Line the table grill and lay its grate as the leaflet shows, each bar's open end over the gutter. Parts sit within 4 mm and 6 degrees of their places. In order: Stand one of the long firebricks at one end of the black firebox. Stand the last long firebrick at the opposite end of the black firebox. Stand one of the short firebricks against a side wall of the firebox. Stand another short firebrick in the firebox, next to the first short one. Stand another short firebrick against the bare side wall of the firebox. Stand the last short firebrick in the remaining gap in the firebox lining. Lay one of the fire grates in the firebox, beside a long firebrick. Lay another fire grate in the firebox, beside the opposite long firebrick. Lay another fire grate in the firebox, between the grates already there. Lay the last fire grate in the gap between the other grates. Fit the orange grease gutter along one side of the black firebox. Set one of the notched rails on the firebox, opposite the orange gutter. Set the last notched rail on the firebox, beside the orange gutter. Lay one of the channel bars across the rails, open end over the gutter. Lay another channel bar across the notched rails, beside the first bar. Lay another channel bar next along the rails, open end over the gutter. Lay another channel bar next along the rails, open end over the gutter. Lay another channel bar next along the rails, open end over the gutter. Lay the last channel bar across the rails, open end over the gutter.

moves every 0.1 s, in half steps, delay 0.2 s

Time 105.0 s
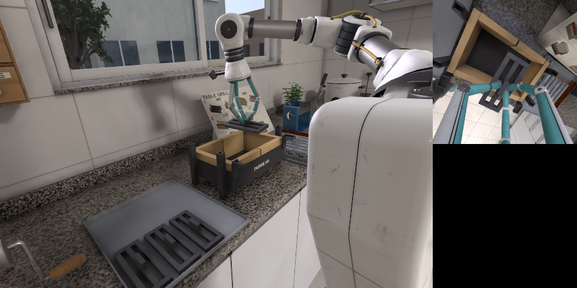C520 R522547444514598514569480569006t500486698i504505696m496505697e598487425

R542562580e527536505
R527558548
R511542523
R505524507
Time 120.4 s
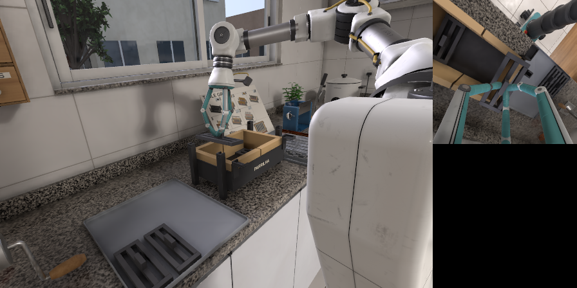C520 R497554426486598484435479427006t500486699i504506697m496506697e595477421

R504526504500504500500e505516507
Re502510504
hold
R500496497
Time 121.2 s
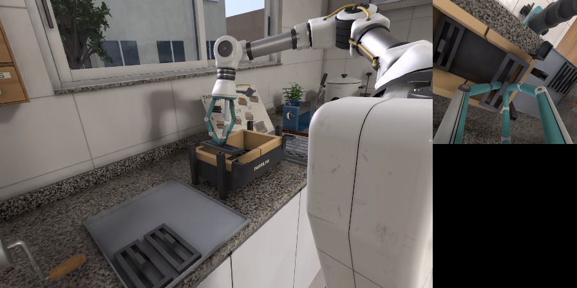C520 R498561430485598485430479431006t500486699i504506697m496506697e596481423

R495512493
R497516495e501520508
R500524494e504536514
R501532496e504536514
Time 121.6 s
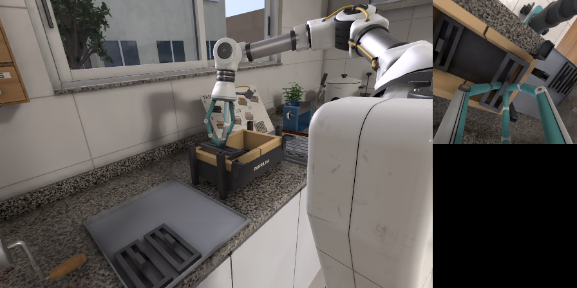C520 R498563430485598485430479431006t500486699i504506697m496506697e596481423

R503544497
R500556497
R498566496
R497572495
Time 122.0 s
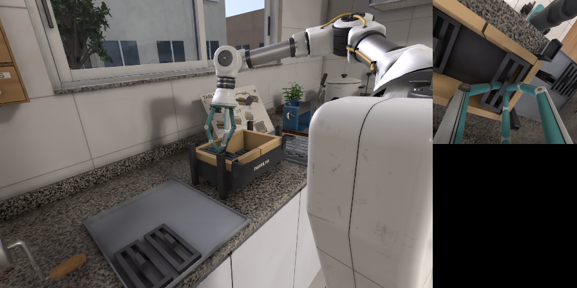C520 R498569430485598485431479431006t500486699i504506697m496506697e596486425

R495568493
R495560490
R497544492
R498530493
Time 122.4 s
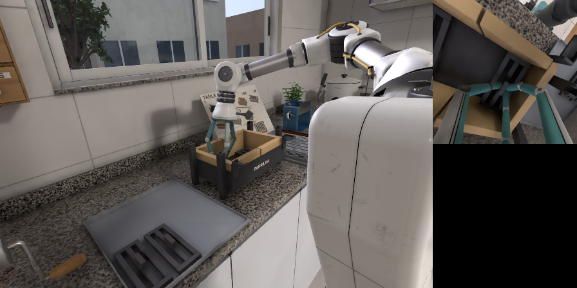C520 R497582429486598485430479431006t500486699i504506697m496506697e594492427

R500516494
hold
R500502497
hold
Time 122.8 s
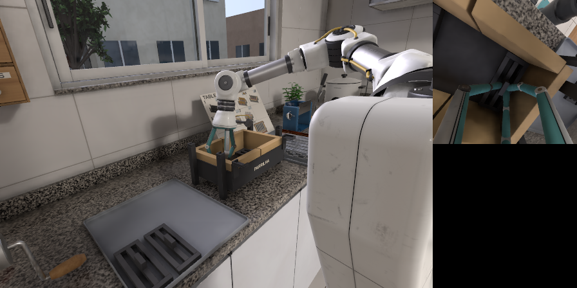C520 R497586429485598485431479431006t500487698i504507697m496507697e593493427

hold
hold
R500494497
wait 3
R500498497t500517494i486487492m514487492
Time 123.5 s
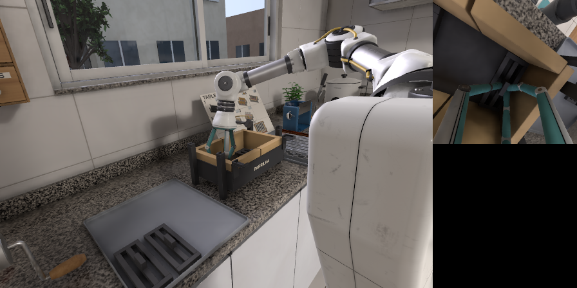C520 R497586429486598486430480431006t500487698i504507697m496507697e593493428

Rt500510497i494492496m506492496
Rt500500501i505499501m495499501
Rt500495501i511502502m489502502
Rt500495501i512502502m488502502
Rt500496501i510501502m490501502
R500494497t500499500i504500501m496500501
R500484497i500500501m501500500
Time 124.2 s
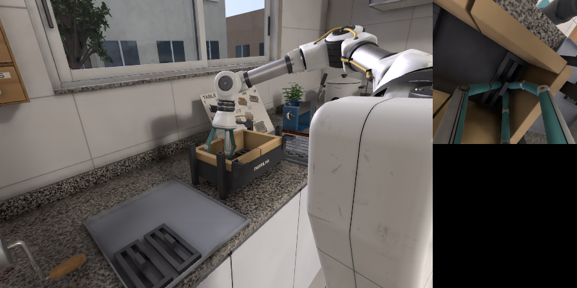C520 R497586429485598486431479431020t500483699i514509699m486509699e593493428

R500462497i498500500
R500430497
R497400492t500497500i502501499m498501500
R492380482i502501500
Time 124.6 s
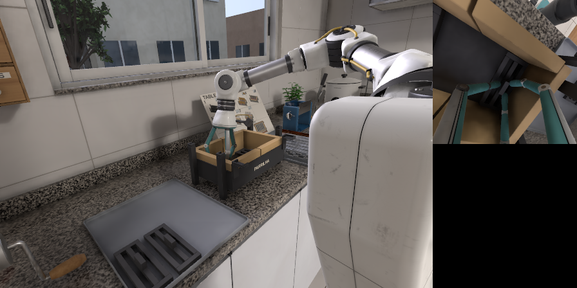C520 R497585429485598485430479431024t500482699i517509700m484509700e594493427

R482380463501500499500
R466396435503500497500e472442480
R452422407505500494500
R438452383507500493500
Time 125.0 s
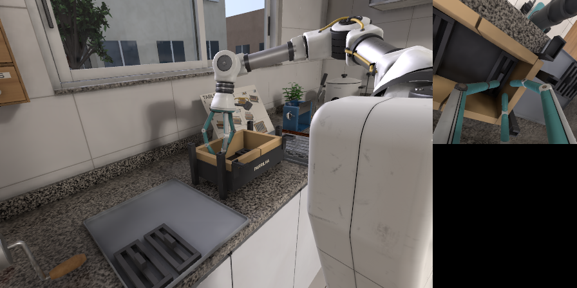C520 R496569427485598486430479431029t500479699i518510700m482510700e594487425

R431478370507500493500
R427500363507500493500
R428514361505500494500
R428522361505500494500
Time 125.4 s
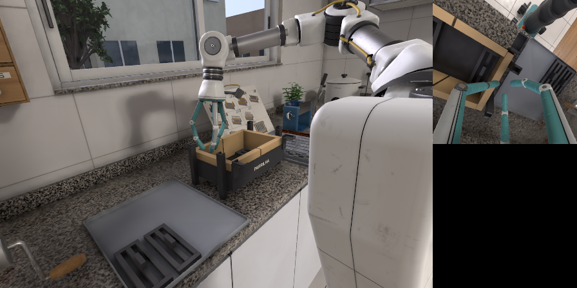C520 R488560412488599489430484431029t500479699i518510700m482510700e585478422

R428528361505500494500
R426530360507500493500e377474455
R426532360507500493500e372476445
R428532361508500494500
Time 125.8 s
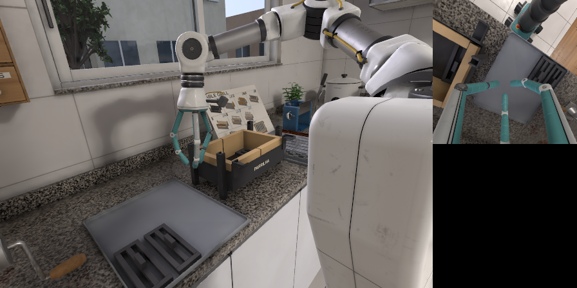C520 R477562392492599492429489430029t500479699i518510700m482510700e568473418

R427536363507500495500
R428538364507500495500
R430544365505500494500
R431550367505500494500
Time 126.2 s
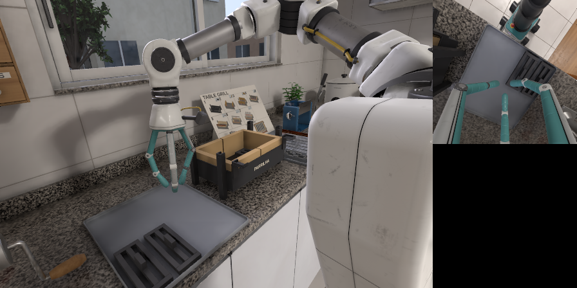C520 R466568372496600496429495430029t500479699i518510700m482510700e547469408

R437560375504500496500
R445566393504500498500
R458566418
R474554448
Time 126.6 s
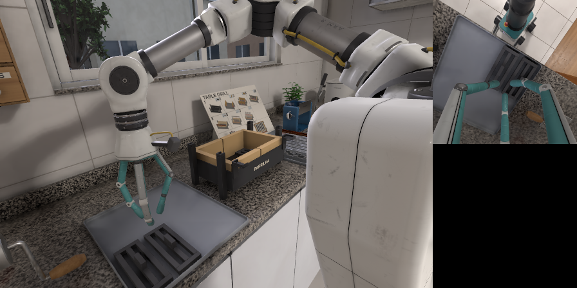C520 R456575352500600499429499430029t500479699i518510700m482510700e527471395

R487540472
R495524488
hold
hold
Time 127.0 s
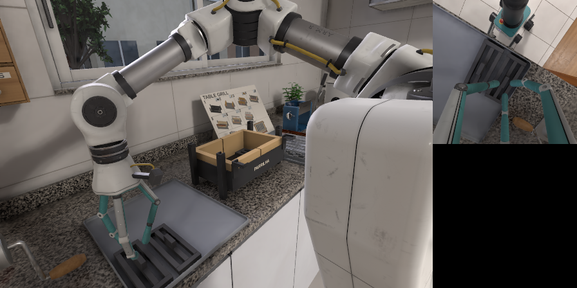C520 R450584342500600500429500430029t500479699i518510700m482510700e517475388

hold
hold
R500508497
R498516496
R498528496
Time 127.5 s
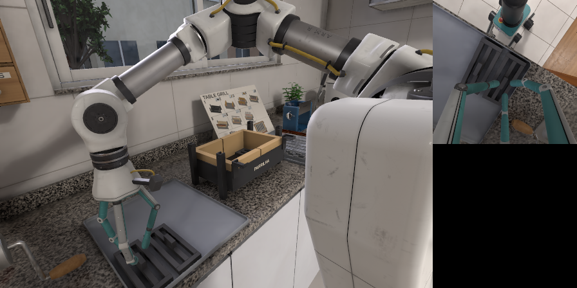C520 R450586341500600500429500430029t500479699i518510700m482510700e517476388

R498534496
R500536497
R500532497t500502500i497498500m503498500
R500522497t500508500i495497500m505497500
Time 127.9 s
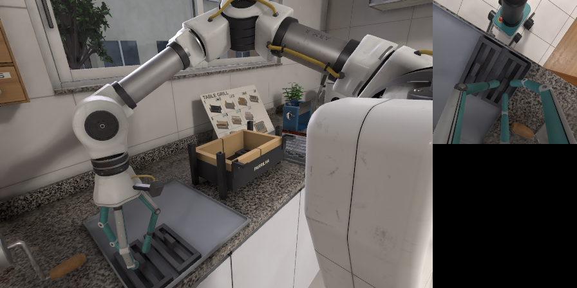C520 R450590341500600500429500430029t500479699i518510700m482510700e515478388

R500512497t500510500i495497500
Rt500500501i495497500m505497500
Rt500502500i499500500m501499500
Rt500506497i493496497m507496497
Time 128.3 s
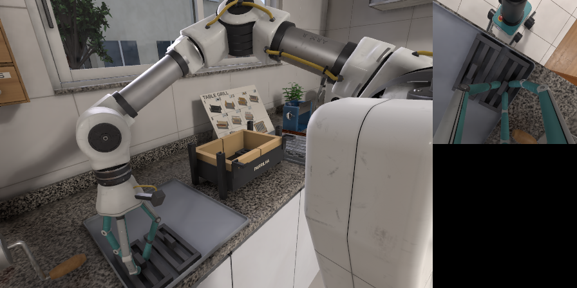C520 R450594341500600500429500430019t500484700i514508700m486508700e514480387

Rt500516495i483490493m516490493
Rt500522492i476486489m524486489
R500498497t500521492i483486491m517486491
R500496497t500521492i486486493m514486493
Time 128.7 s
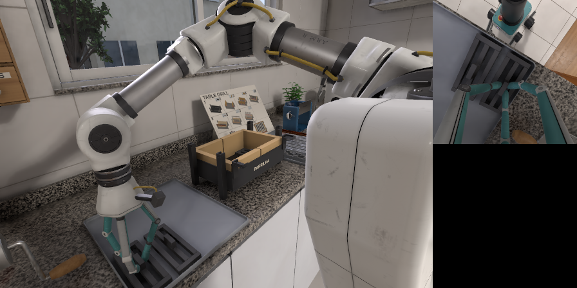C520 R450594341500600500429500430009t500486699i507506698m493506698e514480387

R500486497t500520493i487486493
R501470499i487485493m513485493
R503442503
R509414511
R520386526t500521492i488485492m512485492
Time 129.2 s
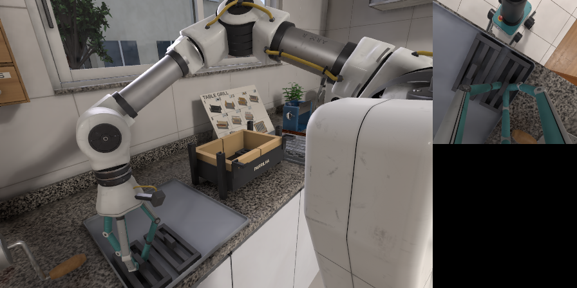C520 R450593341500600500429500430006t500486699i504505698m495505697e515478388

R532370545
R545370567i483488491m517488491
R556380584
R565398598
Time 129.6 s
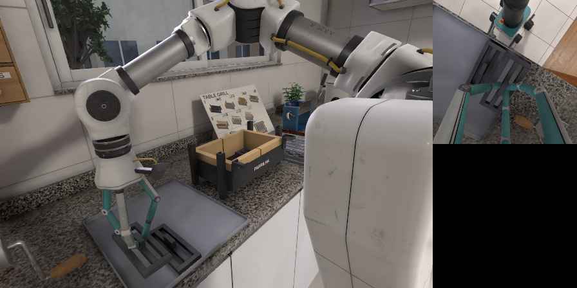C520 R452579344499600500429500430005t500486699i504505697m495505697e521472390

R572412609
R576426616
R580438621
R581448623
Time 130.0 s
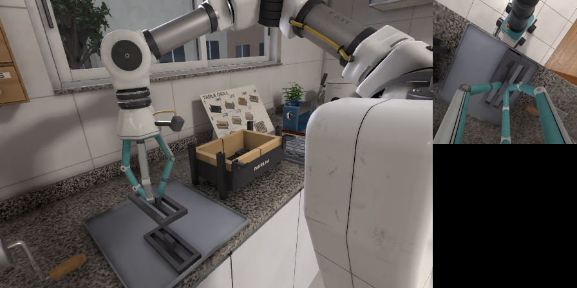C520 R461563358499600500429499430006t500486699i504506697m496506697e537465399

R583458624
R581464625
R583472627
R583476630e609518537
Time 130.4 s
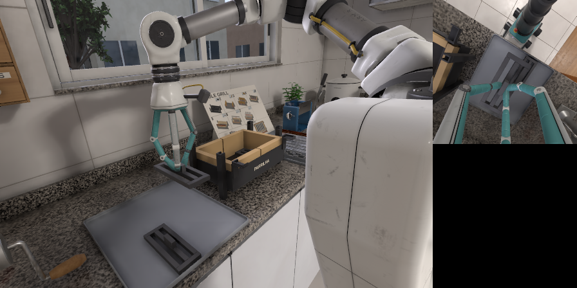C520 R473555378499600500429499430005t500486699i504506697m496506697e556463408

R584478628e605520532
R584480628e601524528
R584482628e596528524
R584486628e592530520
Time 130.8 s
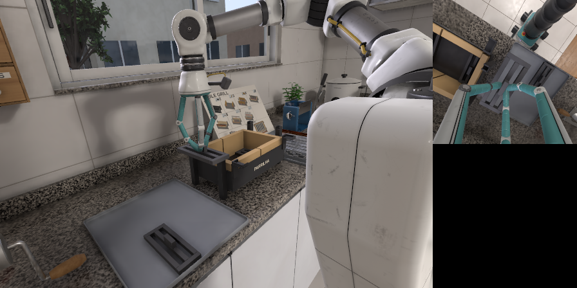C520 R486551398499600500429499430005t500486699i504506697m496506697e573466415

R584488628e586532517
R583492630501500499500e580534515
R584498628e573536514
R584510628e566540513
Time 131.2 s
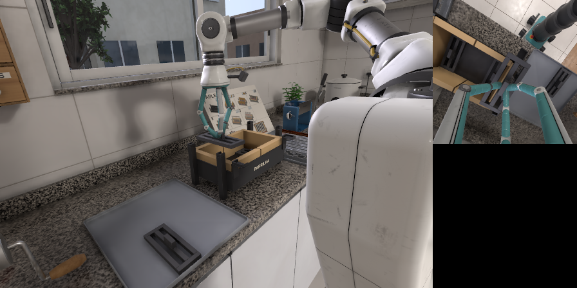C520 R498550418499600500429499430005t500486699i504506697m496506697e588470418

R581520623e559542512
R570536608e548550516
R558548586e538560520
R537548554
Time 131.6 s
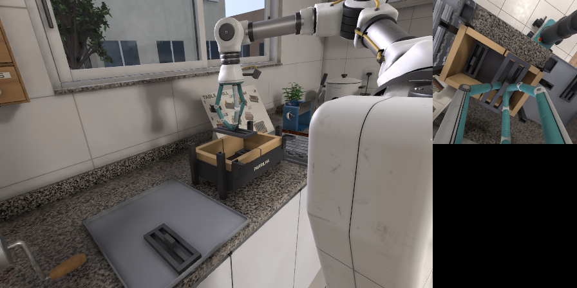C520 R511551439499600500429499430005t500486699i504506697m496506697e599476420

R520540529
R508524509
R501510501
hold
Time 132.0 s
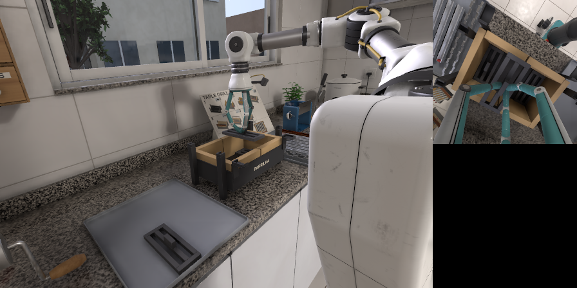C520 R519559450500600499429499430005t500486699i504506697m496506697e604484423

hold
hold
R500494494
hold
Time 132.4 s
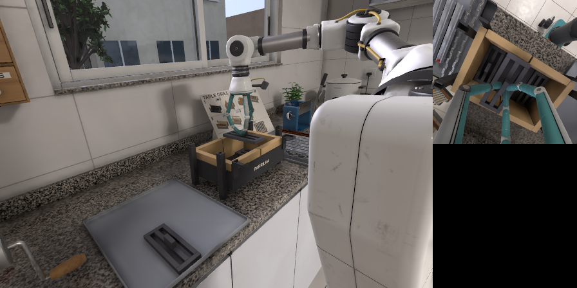C520 R519561451500600500429500430005t500486699i504506697m496506697e604485423

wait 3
R500492494
hold
hold
R500496494
R498500493501500501500
R498506493
R498512493
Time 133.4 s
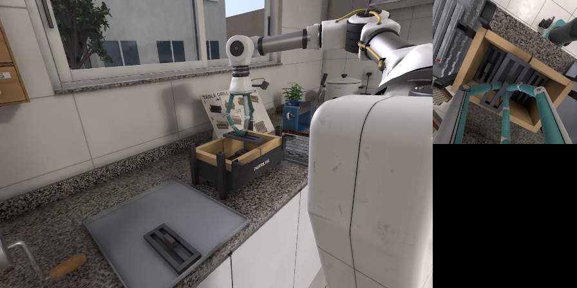C520 R519561451500600500429500430005t500486699i504506697m496506697e604485423

R498518496
R500526497
R500540497
R501552496
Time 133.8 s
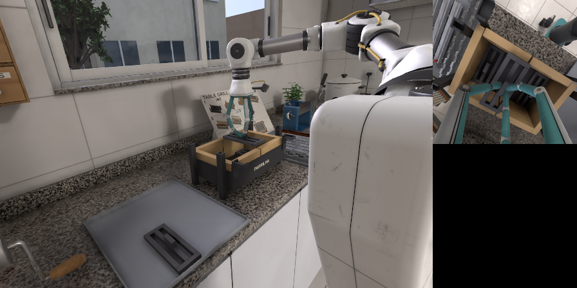C520 R519564450499600500429500430005t500486699i504506697m496506697e604486423

R501566496
R500574497
R501574499
R503568500
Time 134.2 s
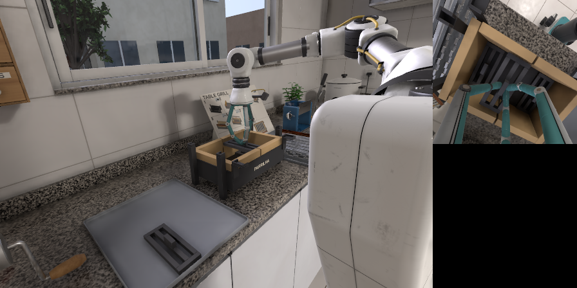C520 R519573450499600500429500430005t500486699i504506697m496506697e604490425

R503552500501500501500
R504536498e499516504
R501520496e499506501
R501508496
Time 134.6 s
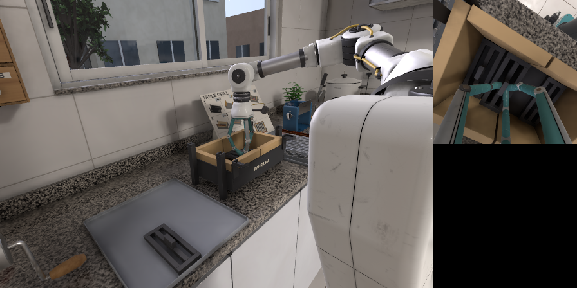C520 R519583451499600500429500430005t500486699i504506697m496506697e604493426

hold
hold
hold
R500500497t500515495i488490494m513490494
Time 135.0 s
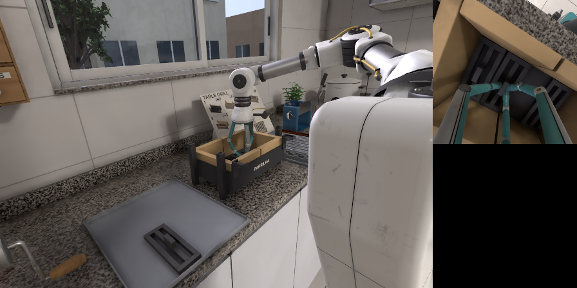C520 R519587451499600501429500430005t500486699i504506697m496506697e604494426

Rt500505498i496496498m504497498
Rt500499500i501500500m499500500
Rt500499500i501501500m499500500
Rt500499500i501501500m499501500
Rt500498500i502501500m498501500
Rt500497500i503501500m497501500
hold
Rt500501500i501500500m499500500
Ri503501500m497501500
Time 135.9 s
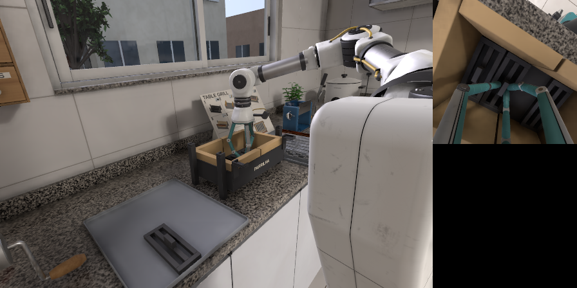C520 R519587451499600501429500430013t500482699i507508698m493508698e604494426

R498494496t500501500i505501501m496501501
R498484496i505500501m495501501
R498468496t500499500i504500501m496500501
R498436496500498500500m497500501
R497408492500494500500t500497501i504502501m496501501
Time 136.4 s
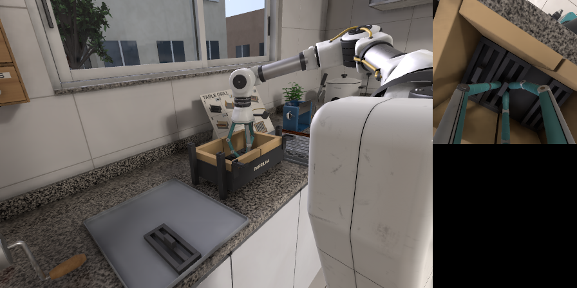C520 R519586451499600501429500430020t500483699i513509699m487509699e604493426

R489390479500480500500t500497500
R481388464501466499500i503501500m497501500
R475404453501456499500
R473426449501450499500i501500500
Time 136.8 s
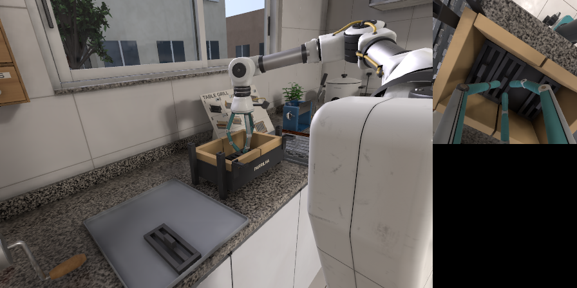C520 R519576450499600501431500428026t500480700i516510700m483510700e605490425

R471446448499448499500e486478495
R471458448499446499500
R470466447499446499500
R470470447500446500500
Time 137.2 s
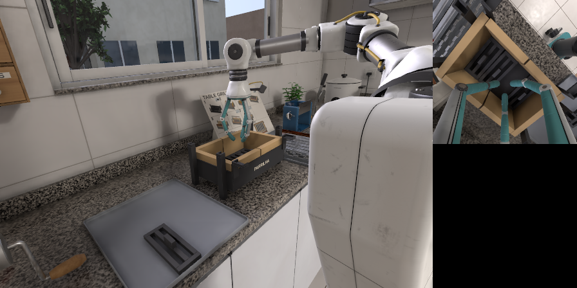C520 R515562442499600501454500411029t500479699i518511699m482510699e602484423

R470474444500446500500
R470478444500446500500
R468480442500446500500
R468482442500446500500
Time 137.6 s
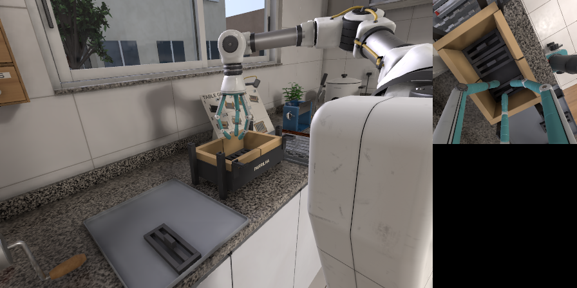C520 R510558435499600501481500402029t500479699i518511700m482510699e599483423

R468484440500446500500
R468486442500446500500e473494500
R468490440499446499500e472492499
R467492441499446499500
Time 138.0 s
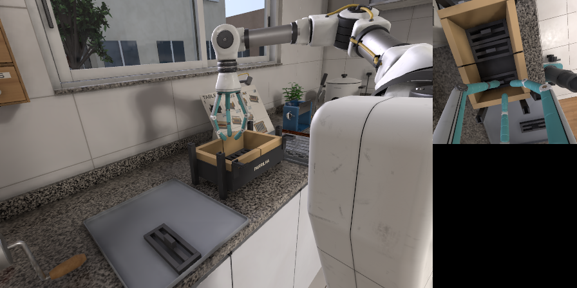C520 R506556427499600500506500400029t500479699i518511700m482510699e595482423

R467492441500446500500
R467492441500446500500
R470494441500446500500
R468494440500446500500
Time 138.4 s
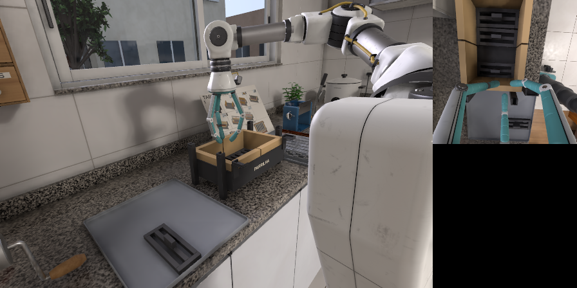C520 R501555419500600500534500406029t500479699i518511700m482510699e590480423

R468496440500446500500
R467496441500446500500
R467496441500446500500
R467498441500446500500
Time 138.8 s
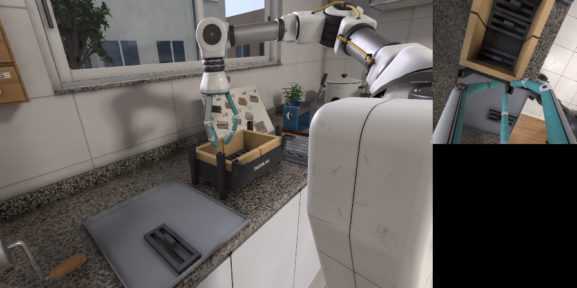C520 R496554410500600500559500420029t500479699i518511700m482510699e584480423

R468500440500446500500e460498497
R468500440500446500500
R468500440500448500500
R467502441500446500500
